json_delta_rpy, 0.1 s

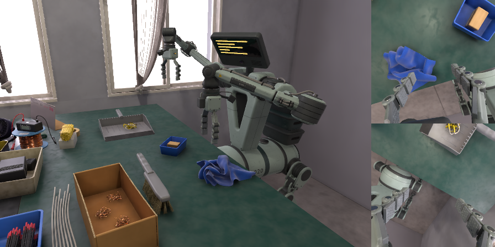R 392 -272 1002, -1 4 -100, 30 -95 -4, 108. L 458 290 873, 0 -1 -100, -12 -99 1, 87. Camera 928 1109 1244, -39 -86 -32, -91 41 0

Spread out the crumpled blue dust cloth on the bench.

{"right": {"position": {"x": 4.6, "y": 20.2, "z": -4.2}, "rotation": {"roll": 0.5, "pitch": -0.1, "yaw": 4.0}, "grip": 0.87}, "left": {"position": {"x": -3.2, "y": 6.4, "z": 0.7}, "rotation": {"roll": 0.0, "pitch": 0.0, "yaw": -0.5}, "grip": 0.72}}
